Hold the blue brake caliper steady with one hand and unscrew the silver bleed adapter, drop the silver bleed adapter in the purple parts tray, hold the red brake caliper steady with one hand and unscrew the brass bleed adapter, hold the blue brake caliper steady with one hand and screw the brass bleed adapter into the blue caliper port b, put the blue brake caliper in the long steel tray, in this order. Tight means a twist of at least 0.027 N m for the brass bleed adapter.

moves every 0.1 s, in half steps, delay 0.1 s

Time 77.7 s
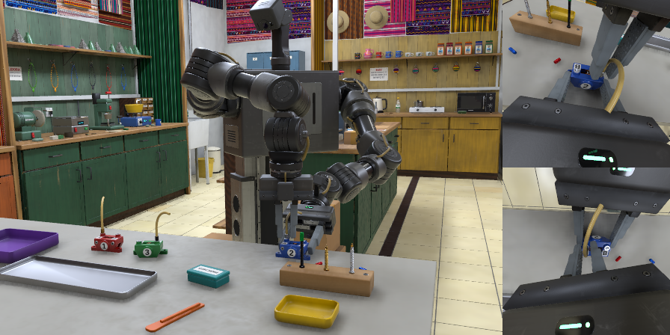C508 R516576507500600500599500488017e473489547 L521582504462540417409500542054e592552609

R500500500500500500483
hold
hold
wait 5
R500500500500492500500
R500500500500454500500
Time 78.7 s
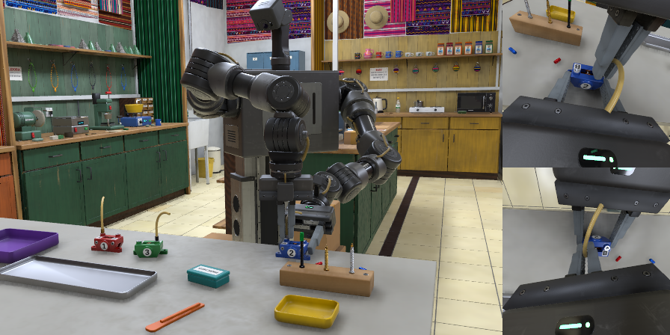C508 R516576507500600500599500488007e473489547 L521582504462540417409500542054e592552609

R500500500500410500500e505476506
R500500500500386500500
R502500501500382500500e505486504
R502500501500380500500e502500501
R502500501500378500500e498504499
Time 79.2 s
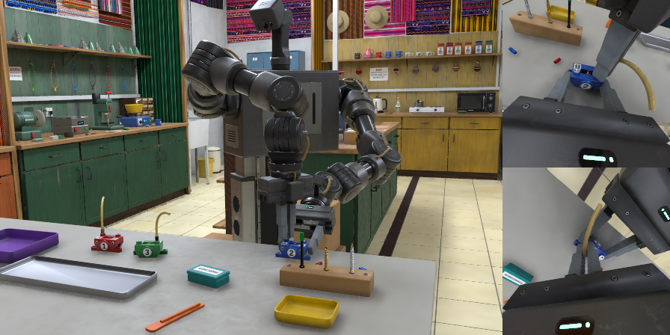C508 R516576507500600500583500556007e475485548 L521582504462540417409500542054e592552609

R501500502500380500500
R501500502500380500500e500500500
R501500502500380500500e500500500
R502500501502380501500e504500501
R502500501502378501500e504500501
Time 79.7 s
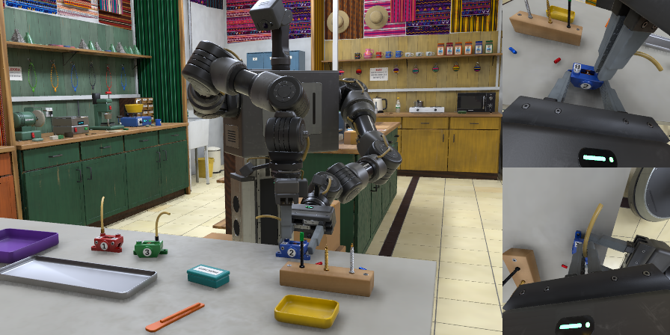C508 R516576507500600500494500600007e475485548 L521582505461540417409500542054e592552609

R501500502500378500500e498502499
R501500502500378500500e498502499
R501500502502382501500e500502500
R501500502502380501500
R501500502502382501500e502498501
